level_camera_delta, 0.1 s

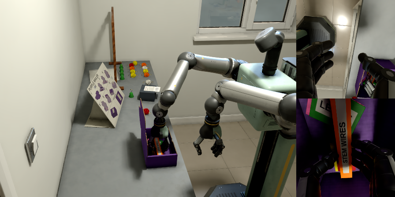R 70 934 1127, 1 100 -1, 99 -1 13, 23, tips 0 -22 145, 23 19 146, 0 18 146, -23 18 147. L 273 785 927, 0 100 -1, -99 0 -14, 49, tips 0 34 145, 23 -33 146, 0 -32 146, -23 -32 146. Base. Camera 981, 1 49 87, 100 -1 0

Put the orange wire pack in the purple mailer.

R500499501500500500485t500513496i500493497m500493498r500493498 L500500500500500500501t500500500i500500500m500501500r500500500 B500500500
